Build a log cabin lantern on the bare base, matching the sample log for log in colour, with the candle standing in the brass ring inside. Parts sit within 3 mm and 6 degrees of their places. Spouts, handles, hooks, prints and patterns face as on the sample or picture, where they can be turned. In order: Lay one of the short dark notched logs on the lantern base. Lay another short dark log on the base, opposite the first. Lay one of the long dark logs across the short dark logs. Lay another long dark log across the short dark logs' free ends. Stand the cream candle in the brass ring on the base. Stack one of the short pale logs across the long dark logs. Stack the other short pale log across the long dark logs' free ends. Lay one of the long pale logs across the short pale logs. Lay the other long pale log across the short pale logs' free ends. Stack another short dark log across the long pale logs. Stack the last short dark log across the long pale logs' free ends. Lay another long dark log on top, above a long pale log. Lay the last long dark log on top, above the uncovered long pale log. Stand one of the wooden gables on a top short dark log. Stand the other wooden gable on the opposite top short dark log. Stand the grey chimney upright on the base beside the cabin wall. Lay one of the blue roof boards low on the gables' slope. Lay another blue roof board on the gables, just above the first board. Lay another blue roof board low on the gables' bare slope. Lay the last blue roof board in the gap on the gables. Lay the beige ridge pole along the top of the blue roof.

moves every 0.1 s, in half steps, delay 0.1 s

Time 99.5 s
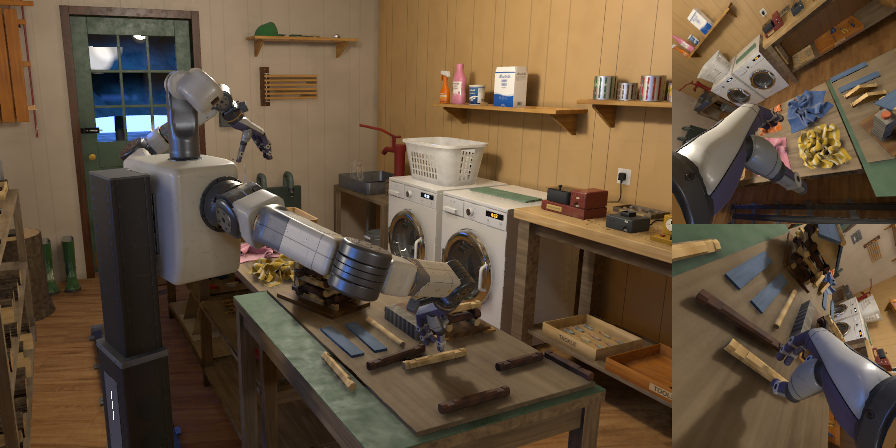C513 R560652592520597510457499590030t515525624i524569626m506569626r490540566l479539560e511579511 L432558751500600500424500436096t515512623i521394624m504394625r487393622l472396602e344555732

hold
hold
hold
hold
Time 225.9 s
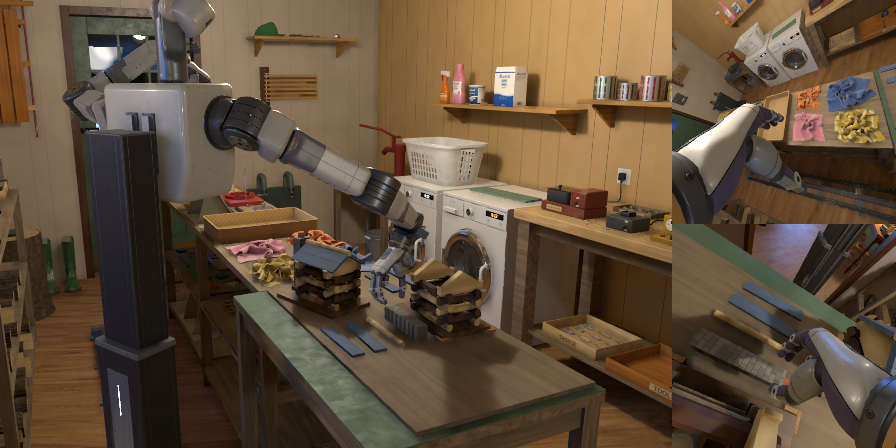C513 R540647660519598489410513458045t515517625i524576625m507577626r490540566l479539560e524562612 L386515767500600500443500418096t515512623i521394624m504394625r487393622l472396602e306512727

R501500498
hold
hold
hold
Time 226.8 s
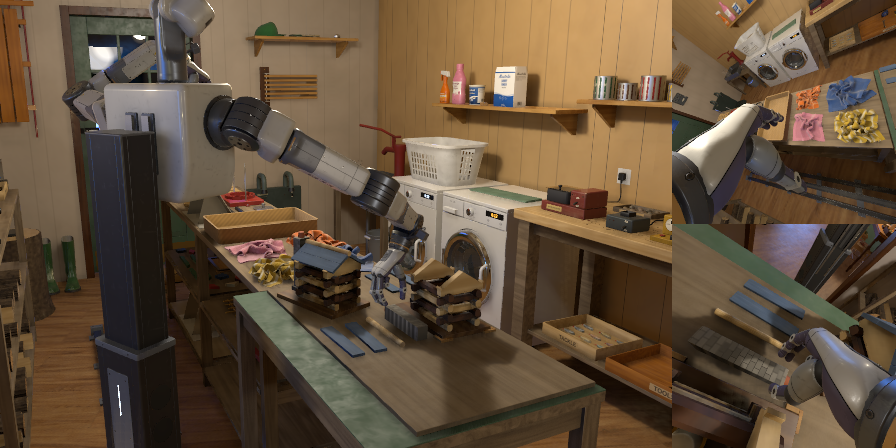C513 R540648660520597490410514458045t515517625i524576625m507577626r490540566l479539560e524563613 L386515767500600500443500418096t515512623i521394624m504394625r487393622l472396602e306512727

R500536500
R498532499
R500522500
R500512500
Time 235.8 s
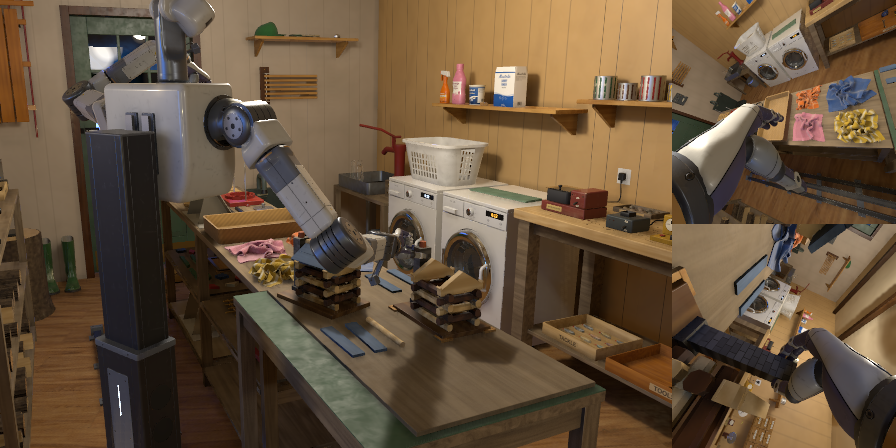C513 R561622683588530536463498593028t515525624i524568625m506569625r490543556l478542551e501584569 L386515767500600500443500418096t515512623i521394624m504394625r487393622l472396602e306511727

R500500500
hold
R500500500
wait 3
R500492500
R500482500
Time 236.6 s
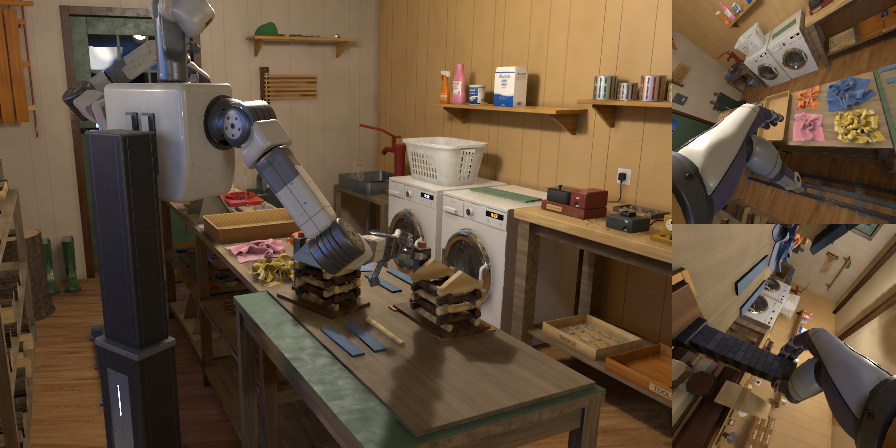C513 R561622683588530536463498593028t515525624i524568625m506569625r490543556l478542551e501584570 L386515767500600500443500418096t515512623i521394624m504394625r487393622l472396602e306511727

R500476500
R500480500
R500488500
R500494500
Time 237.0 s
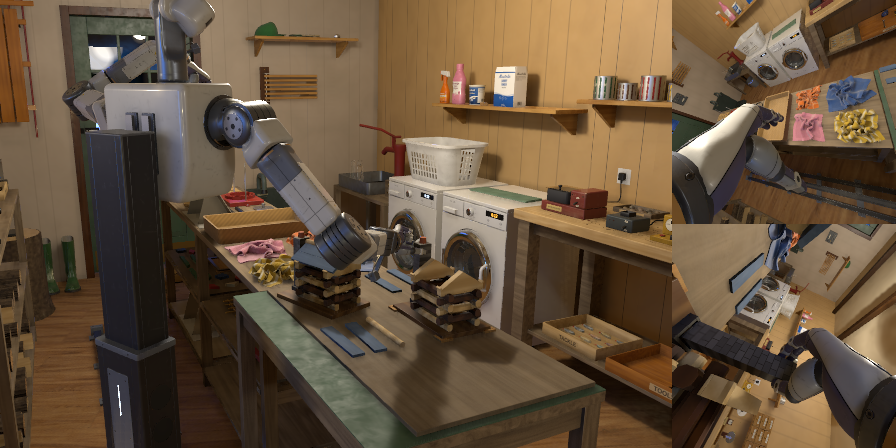C513 R561618683588530536463498593028t515525624i524568625m506568625r490543556l478542551e504581568 L386515767500600500443500418096t515512623i521394624m504394625r487393622l472396602e306511727

hold
hold
hold
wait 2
R498498499498500499500
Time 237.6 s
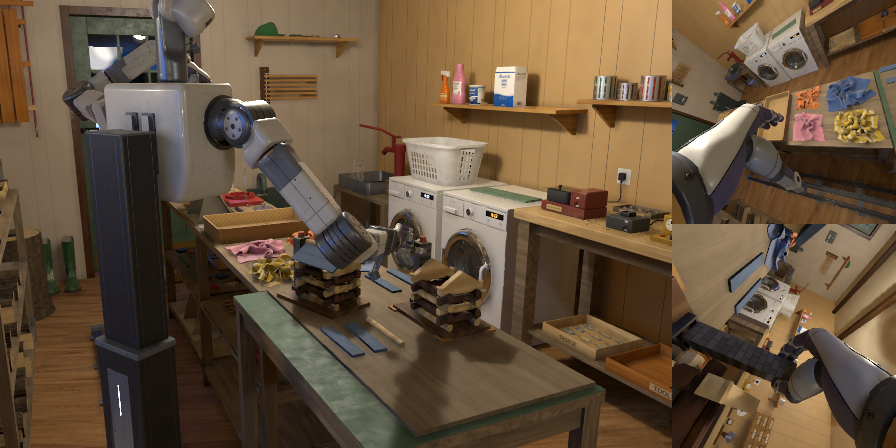C513 R561618683588530536463498593028t515525624i524568625m506568625r490543556l478542551e504581568 L386515767500600500443500418096t515512623i521394624m504394625r487393622l472396602e306511727

hold
R501500498
hold
R500508500
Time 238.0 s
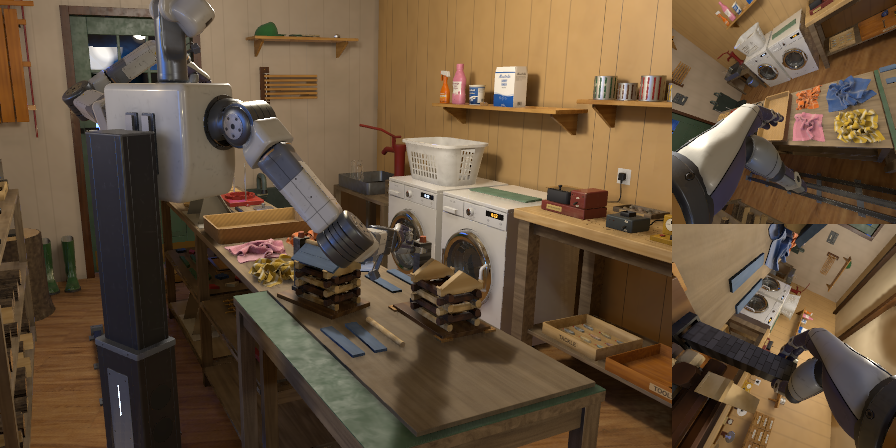C513 R561618683588530536463499593028t515525624i524568625m506568625r490543556l478542551e505580568 L386515767500600500443500418096t515512623i521394624m504394625r487393622l472396602e306511727

R498516499
R498518499
R500514500
R500508500
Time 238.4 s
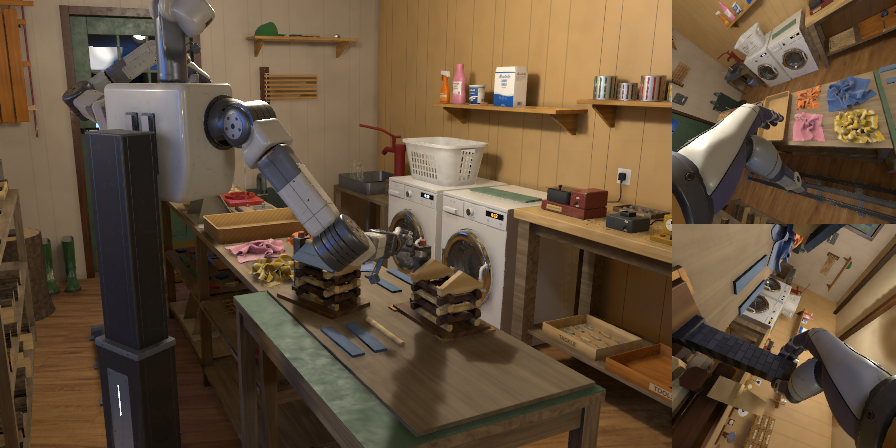C513 R561621683588530536463498593028t515525624i524568625m506568625r490543556l478542551e503582569 L386515767500600500443500418096t515512623i521394624m504394625r487393622l472396602e306511727

R500506500
R500504500
R500504500
hold
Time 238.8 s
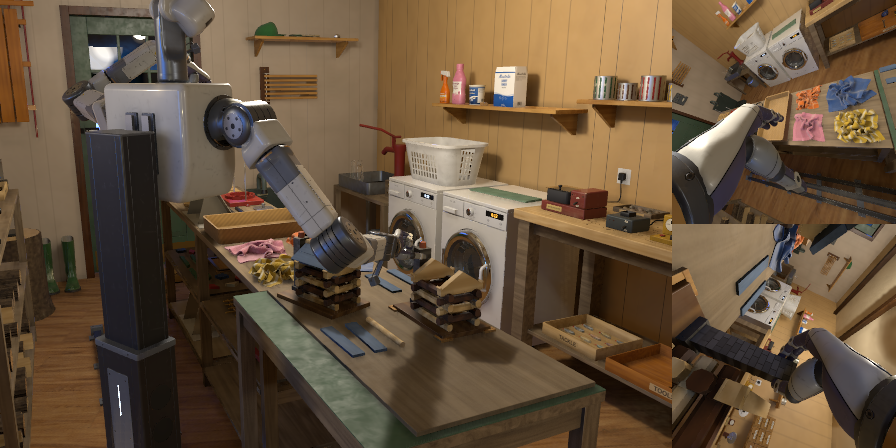C513 R561622683588530536463499593028t515525624i524568625m506568625r490543556l478542551e502584569 L386515767500600500443500418096t515512623i521394624m504394625r487393622l472396602e306511727

hold
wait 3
Rt502520495i498489497m500490496
Rt501500500i500499500m500499500
Rt500498500i500502500m500502500
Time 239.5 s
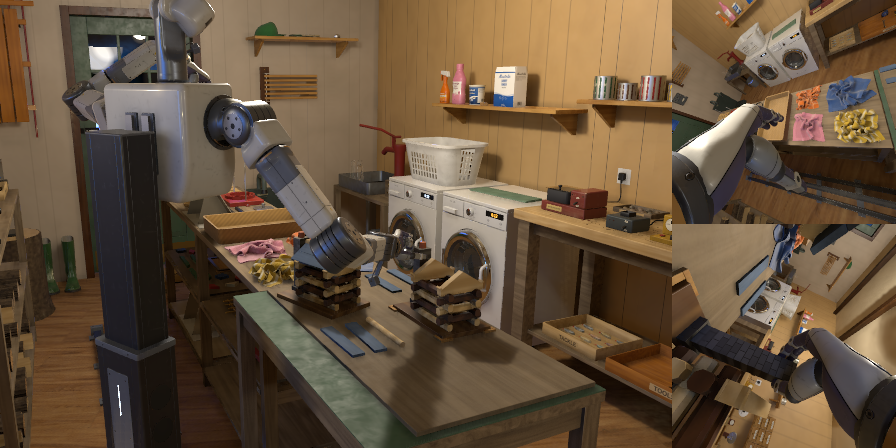C513 R561622683588530536463499593028t515525624i523568625m505569625r490543556l478542551e501584569 L386515767500600500443500418096t515512623i521394624m504394625r487393622l472396602e306511727

Rt500497499i500505500m500504500
Rt500490499i500511500m500511500r500499502l500499501
Ri500511500m500510500r500496503l501497503
Rt500494500i500505500m501505500r500499505l501498505
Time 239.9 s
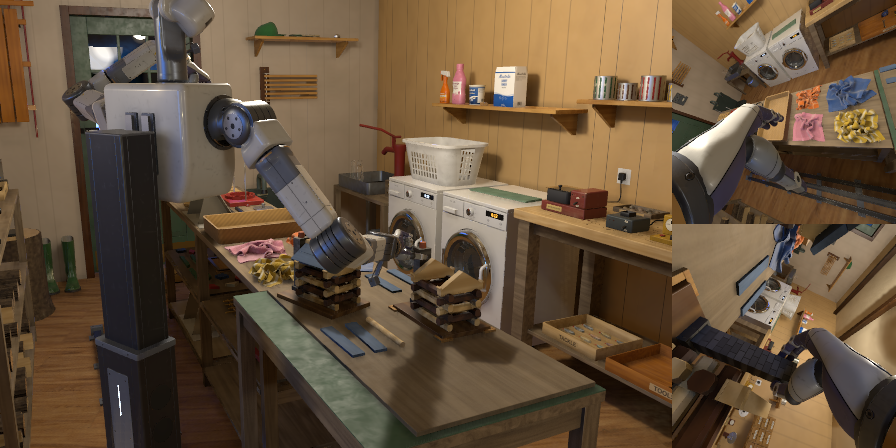C513 R561622683588530536463499593035t515522624i523571625m505572625r490543556l478542551e501584569 L386515767500600500443500418096t515512623i521394624m504394625r487393622l472396602e306511727

Rt500500501m501500500r500499504
Ri500498500r500500507
Rm500499500r500499505l500501503
R494498498
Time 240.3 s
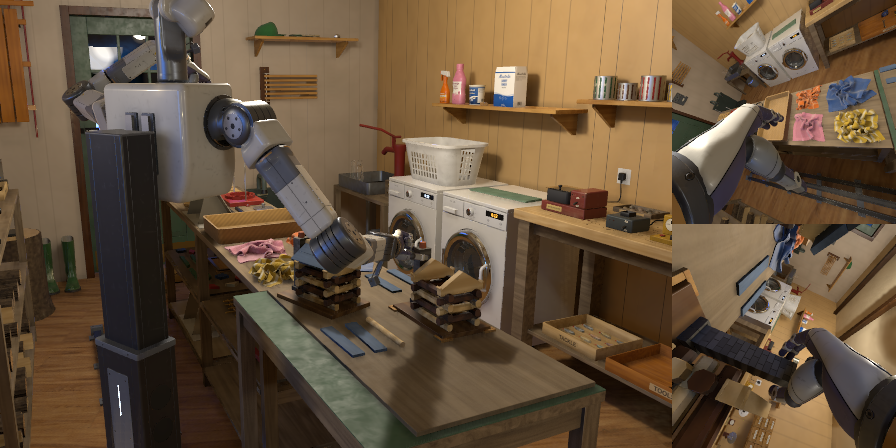C513 R561622683588530536463499593048t514515624i523578625m506578625r490541562l479539556e501584569 L386515767500600500443500418096t515512623i521394624m504394625r487393622l472396602e306511727

R485496494r500500502l500500502
R474490489
R463484485l500500501
R459476484l501500501
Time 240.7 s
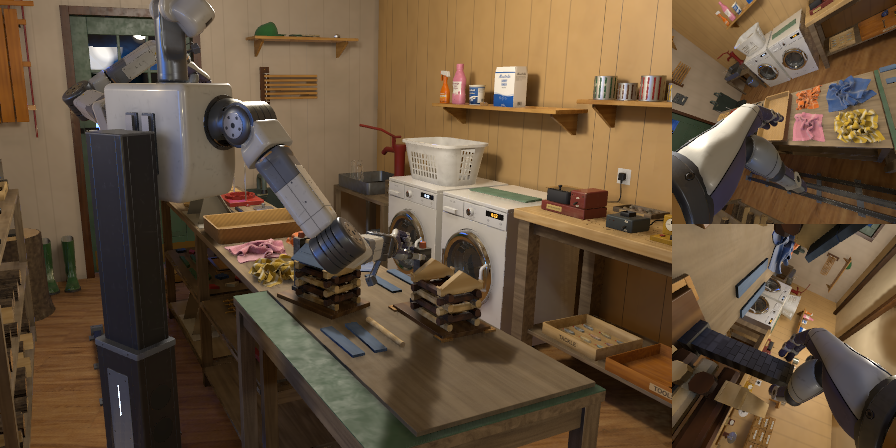C513 R558621682588530536463499593047t514516625i523578625m506578625r490540566l478540558e501583567 L386515767500600500443500418096t515512623i521394624m504394625r487393622l472396602e306511727

R464468486
R477470492
R491486495
hold
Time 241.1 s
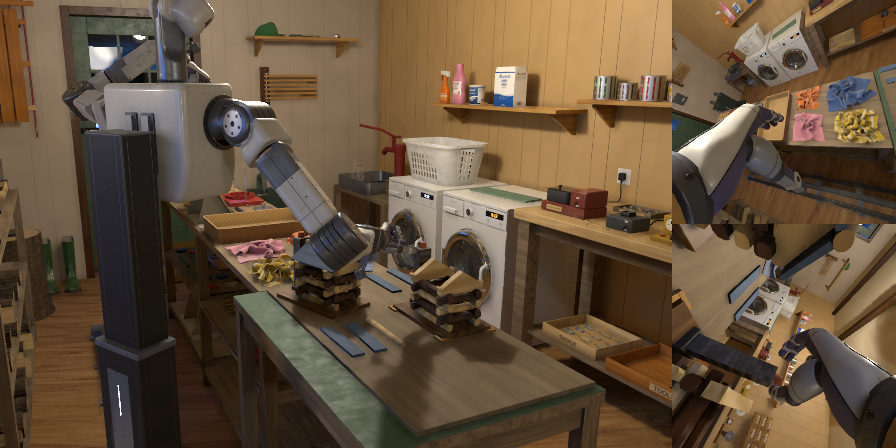C513 R551616679588530536463498593047t514515625i523578625m506578625r490540566l479540559e502579562 L386515767500600500443500418096t515512623i521394624m504394625r487393622l472396602e306511727

hold
hold
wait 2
R500498500
hold
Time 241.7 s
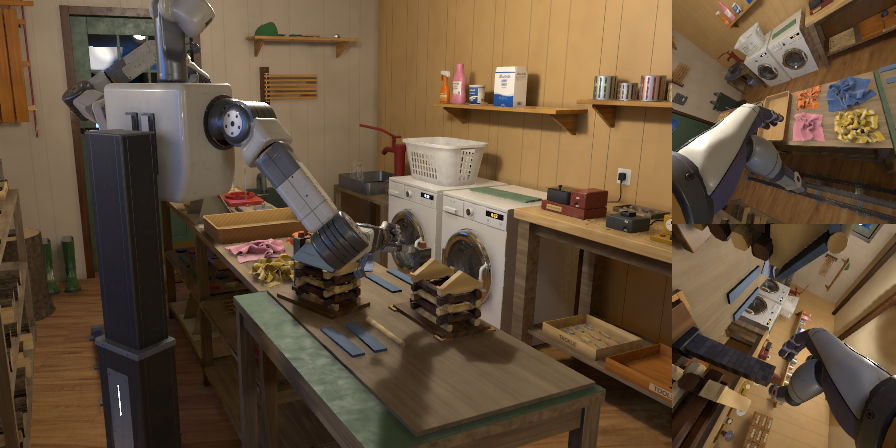C513 R551615679588530536463499593047t514515625i523578625m506578625r490540566l479540559e502579562 L386515767500600500443500418096t515512623i521394624m504394625r487393622l472396602e306511727

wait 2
Ri500501501m500499500
Rt501494501i499508502m499489495
Rt500484501i495518501m499474480
Rt500476499i493521499m500468460
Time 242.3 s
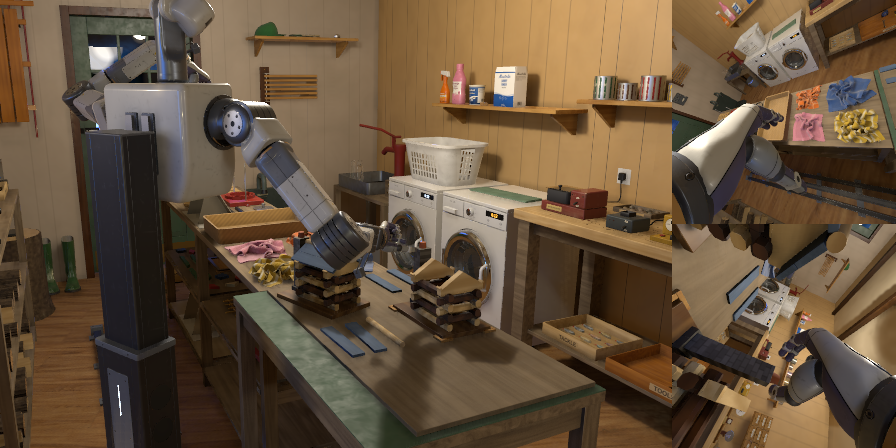C513 R551615679588530536463499593048t515514625i523580626m506575625r490540566l479540559e502579561 L386515767500600500443500418096t515512623i521394624m504394625r487393622l472396602e306511727

Rt500479497i494519496m500479461
Ri498511497m501491473
Ri498504498m501498486
hold
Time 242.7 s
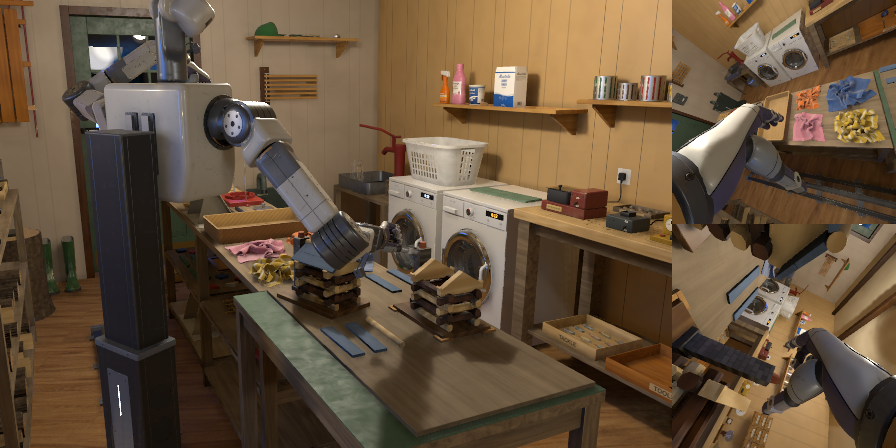C513 R551615679588530536463499593068t515490623i516602625m506544581r490540566l479540559e502579561 L386515767500600500443500418096t515512623i521394624m504394625r487393622l472396602e306511727

Rt500499500m500500496
hold
hold
hold
hold
